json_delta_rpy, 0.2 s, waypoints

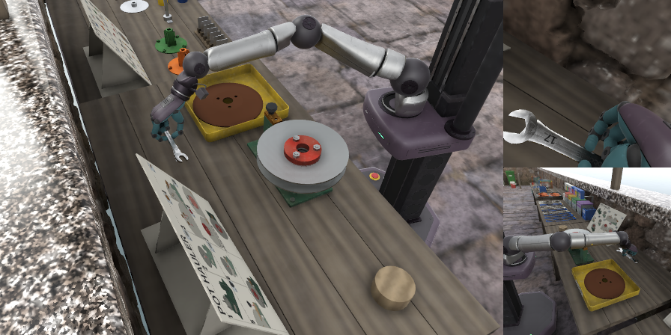R 811 -3 831, 3 19 -98, 96 27 8, 5, tips 17 32 108, 19 58 108, 6 46 63, -10 43 56, -22 42 51. Base. Camera 772 926 1674, -15 -66 -73, -98 22 1

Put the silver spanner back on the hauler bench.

{"arm": {"position": {"x": 0.4, "y": -0.3, "z": -41.8}, "rotation": {"roll": 2.6, "pitch": 1.2, "yaw": 0.0}, "grip": 0.00, "thumb": {"thumb_x": 0.8, "thumb_y": 6.0, "thumb_z": -3.5}, "index": {"index_x": 0.6, "index_y": -4.3, "index_z": -1.6}, "middle": {"middle_x": 0.0, "middle_y": 0.0, "middle_z": -0.1}, "ring": {"ring_x": -0.2, "ring_y": 0.3, "ring_z": 0.7}, "little": {"little_x": 0.7, "little_y": 0.1, "little_z": 0.8}}, "base": {"forward": -0.2, "left": 0.0, "turn_left": 0.0}}
